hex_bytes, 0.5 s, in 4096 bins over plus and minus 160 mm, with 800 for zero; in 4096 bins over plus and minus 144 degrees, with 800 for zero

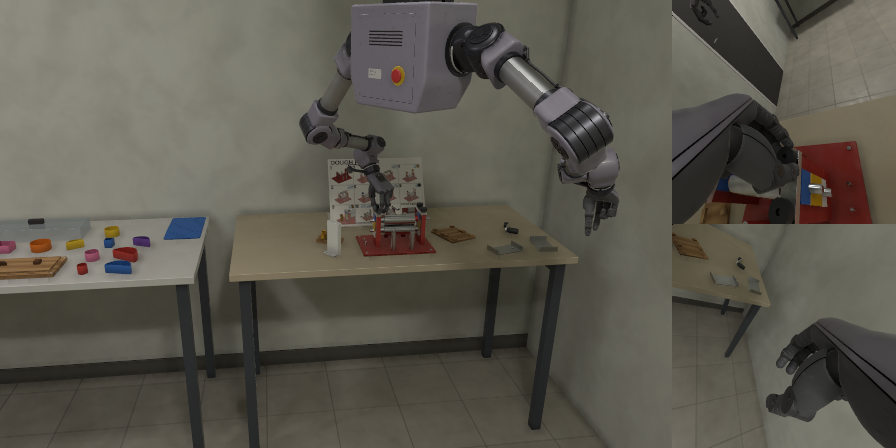R 680 510 1388, 0 100 0, 55 0 84, 36, tips 15 21 125, 23 72 126, 5 72 125, -11 40 66, -27 38 59. L 162 660 1993, 1 100 1, -59 0 81, 18, tips 16 -30 124, 22 -63 125, 5 -63 125, -12 -43 56, -28 -40 50. Base. Camera 822, 0 34 94, 100 0 0

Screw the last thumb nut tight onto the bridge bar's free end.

800800800800800800A0C8008008008008008008008008008008008008008008007F280F7F7800801A17F6D7EF8008018007F27FF800800800800800800800800800800800800
